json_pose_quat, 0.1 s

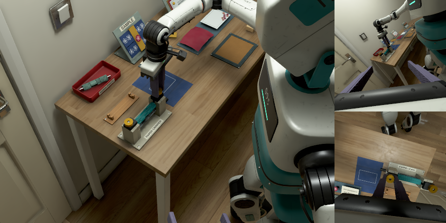R 432 -265 938, 0 0 -100, 47 88 0, 27. L 316 251 1059, 23 -90 -37, -95 -12 -30, 128. Base. Camera 384 616 1956, 1 -61 -79, -100 -2 0
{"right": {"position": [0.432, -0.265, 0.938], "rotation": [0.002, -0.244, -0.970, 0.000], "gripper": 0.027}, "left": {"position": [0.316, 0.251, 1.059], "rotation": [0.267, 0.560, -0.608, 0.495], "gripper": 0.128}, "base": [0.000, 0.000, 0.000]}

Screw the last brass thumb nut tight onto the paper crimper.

{"right": {"position": [0.432, -0.265, 0.936], "rotation": [0.002, -0.487, -0.873, 0.000], "gripper": 0.009}}
